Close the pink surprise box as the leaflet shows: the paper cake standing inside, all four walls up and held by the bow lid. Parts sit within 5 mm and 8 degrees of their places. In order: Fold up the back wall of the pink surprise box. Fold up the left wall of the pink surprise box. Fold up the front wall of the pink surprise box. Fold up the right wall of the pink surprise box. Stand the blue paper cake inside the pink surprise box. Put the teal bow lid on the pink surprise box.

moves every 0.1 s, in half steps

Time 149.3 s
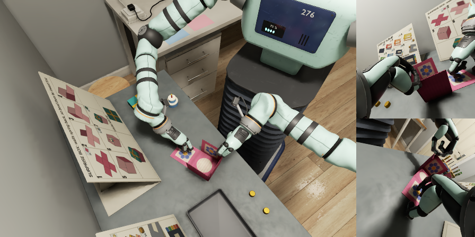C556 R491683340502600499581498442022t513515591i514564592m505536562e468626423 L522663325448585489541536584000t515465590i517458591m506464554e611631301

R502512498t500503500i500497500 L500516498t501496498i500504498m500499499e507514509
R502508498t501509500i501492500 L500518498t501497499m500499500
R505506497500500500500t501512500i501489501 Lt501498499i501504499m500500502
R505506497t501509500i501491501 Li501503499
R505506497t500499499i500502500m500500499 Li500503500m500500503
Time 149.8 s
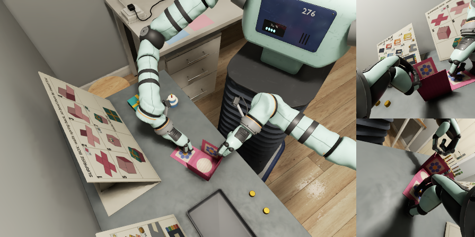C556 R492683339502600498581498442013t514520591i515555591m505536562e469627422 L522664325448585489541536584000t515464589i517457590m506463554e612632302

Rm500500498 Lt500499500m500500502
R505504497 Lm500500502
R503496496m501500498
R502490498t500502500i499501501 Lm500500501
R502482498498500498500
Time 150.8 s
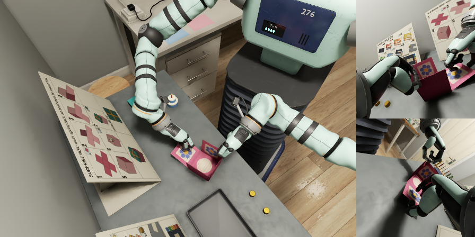C556 R494675338513599491580484442016t514519590i514558590m506537558e468626425 L522664325448585490542536584000t515464589i516456590m506463558e612632302

R518460488485500480500t500502500i500499501
R520462485483500477500
R521474481481500473500i500499500
R523486477482500471500t500502500i500499500
R526490471482500471500i500499500 Lm500500501
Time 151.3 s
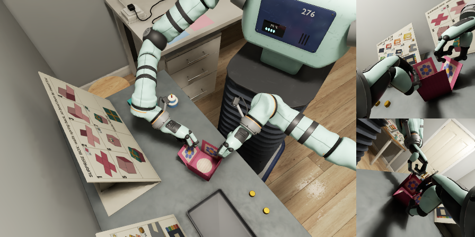C556 R500667333535590475573457447013t514521590i514557591m506537558e472632425 L522664325448585490542536584000t515464589i516456590m506463558e612632302

R531490466483500476500i500499500
R536494456488500484500i500499500
R539500451495500493500t500501500i500499500
R541510453498500498500t500501500i500499500
R540522459t500501500i500499500
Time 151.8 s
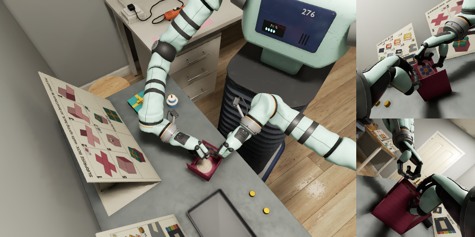C556 R510667321547582467567443452011t514523590i514556591m506537558e480638415 L522664325448585490542536584000t515464589i516456590m506463558e612632302

R537532469t500501500i500499500
R531538478t500501500i500499500
R515538490503502508500t500501500i500499500
R498534502508502515500t500501500
R487528508513500520500t500501500i500499500
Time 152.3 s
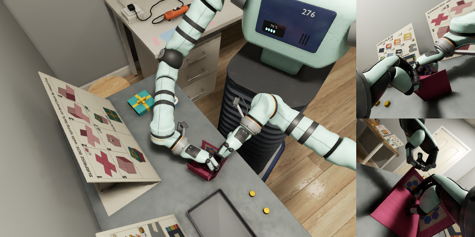C556 R516677316542586469570448450009t514524590i515555591m506537558e485641410 L522664325448585490541536584000t515464589i516456590m506463558e612632302

R483522510517500523500
R487514508515500520500t500501500i500499500
R493510505512500516500i500499500
R498506502507500509500
R498504502t501499501i500499500
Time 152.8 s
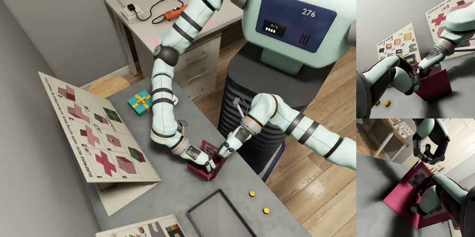C556 R513681318527594480577466445005t514528589i515553591m506537558e481636408 L522664325448585490541536584000t515464589i516456590m506463558e612632302

hold
Ri500499500
Rt500499501i500499500
Ri500499500
Ri500499500
Ri500499500
Rt500499501i500499500
Rt501499501i500499500
Rt501500501i500499500
hold
Ri500499500
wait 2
Ri500499500
hold
Rt500500501
hold
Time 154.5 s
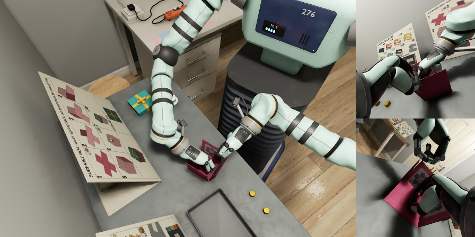C556 R512681318527594480577467445001t514530589i515549591m506537558e481636409 L522664325448585490542536584000t515465589i516456590m506463558e612632301

Ri500499500
Rt501500501
hold
Rt501501501
hold
hold
Ri500499500
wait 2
R502500498498500498500t500501500
R509492495492500487500
R513482492483500476500
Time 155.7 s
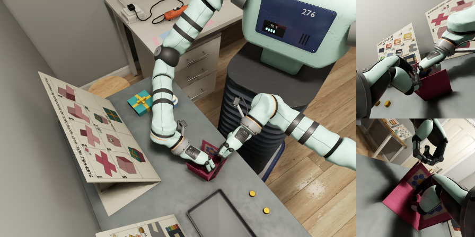C556 R514680318533591476574459447000t515531589i515548591m506537558e482637409 L522664325448585490542536584000t515465589i516456590m506463558e612632301

R514468490480500471500t500499501m500500501
R511458491483502476500t500498501i500502500m500500502
R495454503493502491500t500497501i500503500
R477454517505500507500m499500502e459470517
R466464526514498518500m499500503
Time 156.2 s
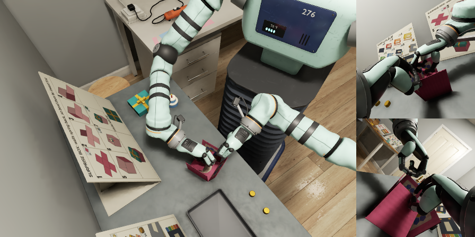C556 R513669318541586469569449450002t514529590i515550591m506537560e480637413 L522664325448585490542536584000t515465589i516456590m506463558e612632302

R461478531517500523500t500499500
R463494531515500520500m500500501
R470504526514500518500
R479502517509500511500
R486498510503498506500 L498514498
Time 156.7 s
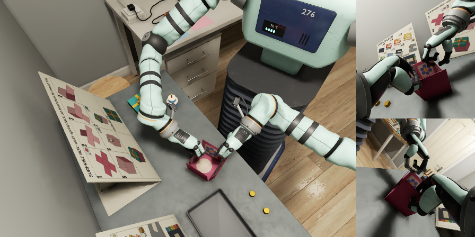C556 R504668326525595481577469444003t514528590i515551591m505537562e471629417 L522664325448585490542536584000t515465589i516456590m506463558e612632302

R489496507502498502500 L495514493
R494494503502500500500 L493514491
R498480502 L495506493
R502464502 L498498498
R501460510502504502500 L500494500499500496500
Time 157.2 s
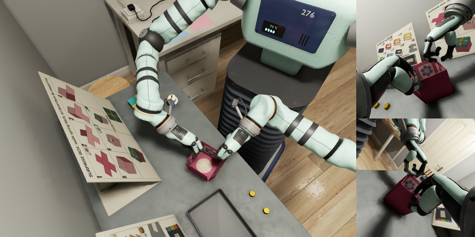C556 R502663327524595482577470444003t514528590i515551591m505537562e469626418 L521663323449585490542535584000t515466590i516457591m506463558e612632301

R499466524504510503500 L500490502501502492500
R491476551505514505500 L500484502502502486500
R484484574507514505500 L502482502502502482500e483484494
R476492586507516505500 L503480505503504480500
R473498591507516505500 L505480507503504480500
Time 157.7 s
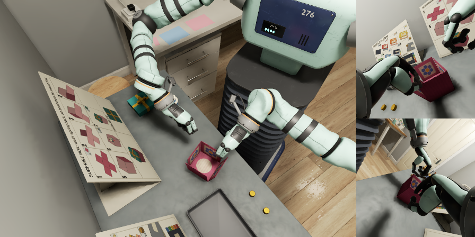C556 R498658345517597485569478431003t514528590i515551591m505537562e463619435 L521660324462592493549526583000t514466591i516457592m506463558e608629300

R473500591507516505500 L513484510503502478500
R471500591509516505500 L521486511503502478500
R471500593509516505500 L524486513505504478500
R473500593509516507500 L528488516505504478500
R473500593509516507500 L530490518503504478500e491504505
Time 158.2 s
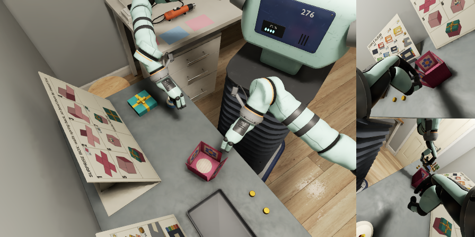C556 R489658371508599490558487420003t514528590i515551591m505537562e463606461 L528657328482598497556512582000t514466591i516457592m506463558e606630301

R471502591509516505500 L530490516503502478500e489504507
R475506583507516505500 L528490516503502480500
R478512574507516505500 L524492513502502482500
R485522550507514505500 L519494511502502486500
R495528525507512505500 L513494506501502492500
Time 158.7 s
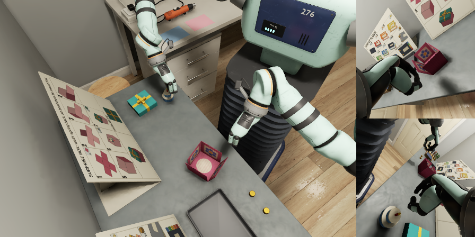C556 R483663390502600495546495411003t514528590i515551591m505537562e468589477 L535655331498600499559502581000t514466591i516457592m506463558e604631303

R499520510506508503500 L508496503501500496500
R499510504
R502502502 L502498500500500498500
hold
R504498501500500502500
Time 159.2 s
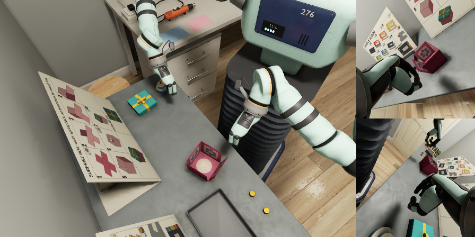C556 R483665391502600497544497410003t514528590i515551591m505537562e468590477 L535655332500600500559500581000t514466591i516457592m506463558e603631303

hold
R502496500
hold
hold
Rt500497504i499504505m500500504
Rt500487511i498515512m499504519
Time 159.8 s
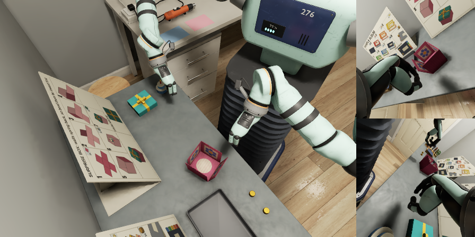C556 R483665391501600497544497410004t514528591i515552593m505537563e468590477 L535655332500600500559500581000t514466591i516457592m506463558e603631303

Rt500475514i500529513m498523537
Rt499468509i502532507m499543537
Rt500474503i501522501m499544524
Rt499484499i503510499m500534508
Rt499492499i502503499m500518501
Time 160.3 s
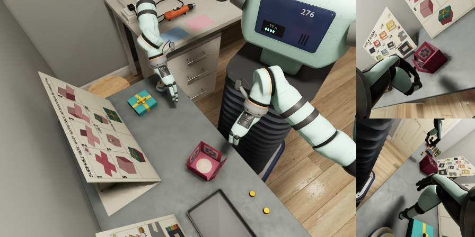C556 R483665391501600497544497410079t514493604i516588604m503581606e468590477 L535655332500600500559500581000t514466591i516457592m506463558e603631303

hold
hold
hold
R491492519500496500500t500502501i500499500m500497500
R478486539500490500500t500508501i500494500m500492500
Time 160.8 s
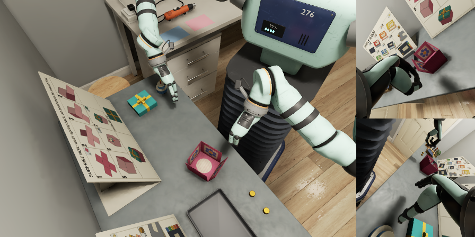C556 R482665393501600497545497411080t513490603i517585606m504589605e469587478 L535655331500600500559500581000t514466591i516457592m506463558e603631303

R468480556500484500500t500511501i501491500m500488500
R463478564502482500500t500512501m500489500
R466486558500480500500i500492499m500488500
R471498549500480500500t500506499i500497500m500495500
R482510532500484500500t500503498i500496500m500495500
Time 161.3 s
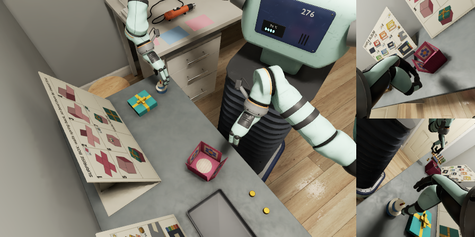C556 R473662408502600497559497420056t513504605i518573605m504573605e472573480 L535655332500600500559500581000t514466591i516457592m506463558e603631303

R494518517500486500500t500498500i500499500m500499500
R499514508t500499500i500496500m500496500
R502504502502496500500t500502500i500499500m500498500
R504500501t500502500i500498500
Rt500503500
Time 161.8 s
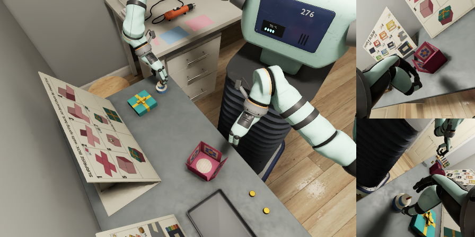C556 R471665410502600498565497424052t513505605i518570606m504570606e472579482 L535655332500600500559500581000t514466591i516457592m506463558e603631303

Rt500499500i500500499
Rt500502500i500499500m500498500
R502498502t500501500i500501500m500499500
R502508502t500501500i500499501
R504518501t500505500i500496500m500498500
R504526501t500499500i500500499m500501500
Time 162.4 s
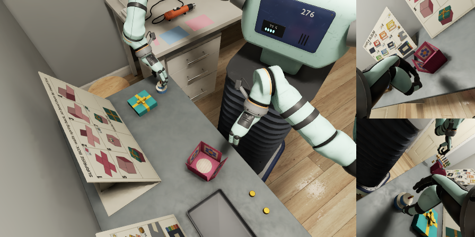C556 R471668410502600498565497424049t513507605i518569606m504569606e472582482 L535655332500600500559500581000t514466591i516457592m506463558e603631303

R502528500t500504500i500498500m500499500
R502524500t500500499i500502500m500501500
R502516500e498516498
R502506500
R504500501i500501500
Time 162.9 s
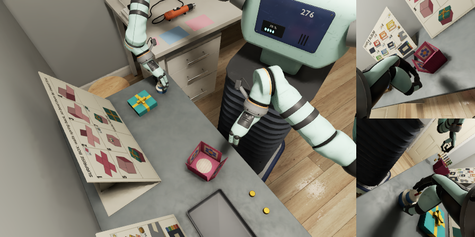C556 R471674410502600498565497424047t513509604i518569605m504569606e472589482 L535655332500600500559500581000t514466591i516457592m506463558e603631303

hold
R502498502498500500500
Rt500504501i500497500m500497500
R502496500t500509501i500491500m500491500
Rt500513501i500488500m500488500
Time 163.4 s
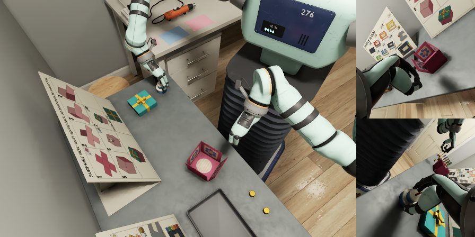C556 R471675410503600497565496424042t513512605i518566605m504566606e472589483 L535655332500600500559500581000t514466591i516457592m506463558e603631303

Rt500502500i500497500m500497500
Rt500506499i500496499m500498499
Rt499502500i500497500m500497500
Rt500502500i500498500m500498500
Rt500504499i500497500m500498500
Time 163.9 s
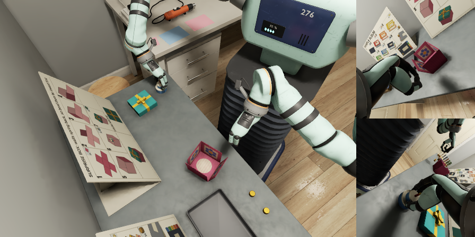C556 R471674410503600497565496424027t513519605i518559605m504558606e472589483 L535655332500600500559500581000t514466591i516457592m506463558e603631303

Rt501509498i500495499m500498499
Rt501510497i500494498
R504496501t501510498i500492498m500495499
R504486501
R502472500
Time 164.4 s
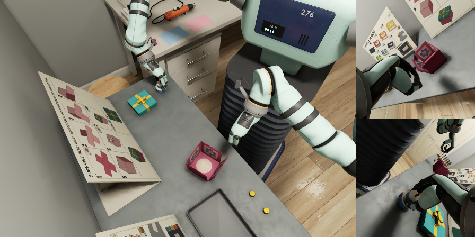C556 R471673410502600497565496424024t513521604i518558605m504557605e472588483 L535655332500600500559500581000t514466591i516457592m506463558e603631303

R502456500t501510498
R502442500m500497499
R502438502
R502442502e503422480
R504460501e504450484
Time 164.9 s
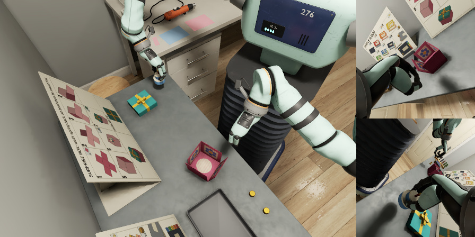C556 R471661410502600497565496424024t513521604i518557605m504557605e472570479 L535655332500600500559500581000t514466591i516457592m506463558e603631303

R504478501e505480497
Re502494500
hold
hold
L504496501
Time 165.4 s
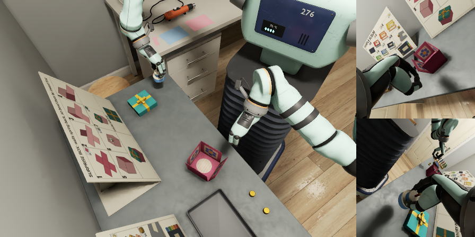C556 R471657410502600497565496424024t513521604i518557605m504557605e473567478 L535655332500600500559500581000t514466591i516457592m506463558e603631303

hold
hold
hold
hold
R504494503
hold
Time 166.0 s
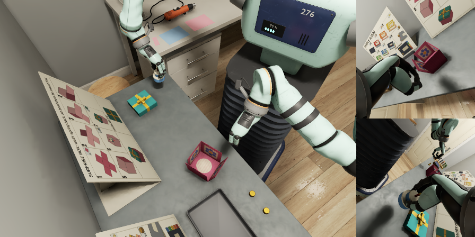C556 R471657410502600497565496424024t513521604i518557605m504557605e473567479 L535655332500600500559500581000t514466591i516457592m506463558e603631303

hold
hold
B500499501
B497492508
B491479521
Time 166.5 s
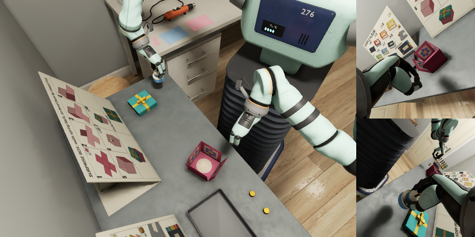C556 R470657409502600498567497425024t513521604i518557605m504557605e472568479 L536655332500600500558500582000t514466591i516457592m506463558e604631305

L499496508 B486465535
B483455545
B481451550
B481451549
B483457544
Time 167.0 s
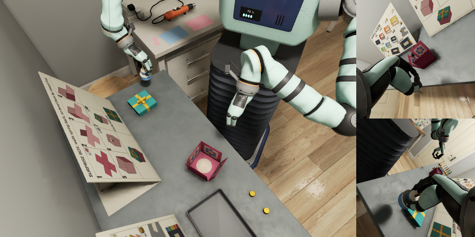C556 R456657414503600497579496438024t513521604i518557605m504557605e447568481 L534655349500600499542501591000t514466591i516457592m506463558e607631331

B487468533
B493481519
hold
hold
hold
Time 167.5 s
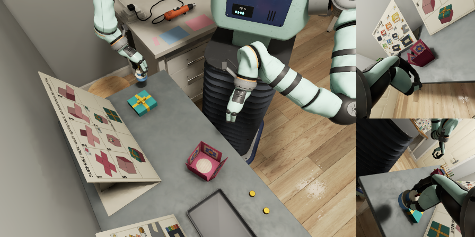C556 R453657412503600498582496442024t513521604i518557605m504557605e438567479 L534655352500600500538500593000t514466591i516457592m506463558e608631341

hold
hold
hold
hold
hold
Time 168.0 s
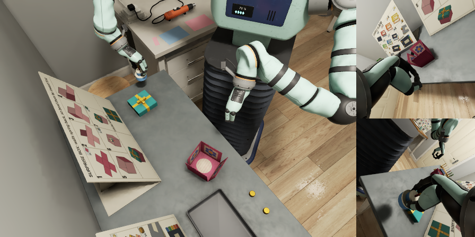C556 R453657413503600497581496442024t513521604i518557605m504557605e438568480 L533655352500600500538500593000t514466591i516457592m506463558e607631341

hold
Re500514512
Re500534526
Re502544531
R509494491500504500500e500540518 L504496501
